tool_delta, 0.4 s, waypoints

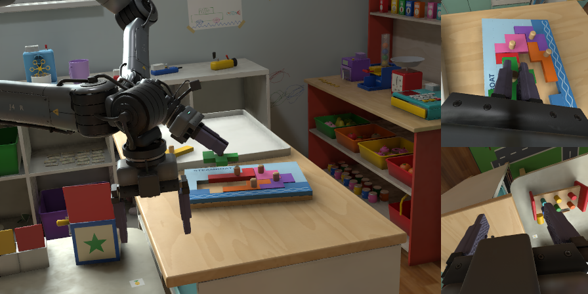R -132 427 895, 3 100 4, -99 3 -14, 94. L -22 429 1328, 79 59 -15, -19 0 -98, 14. Base. Camera 522, -2 31 95, 100 5 0

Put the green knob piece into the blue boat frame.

R500500500 L495567504499500500486
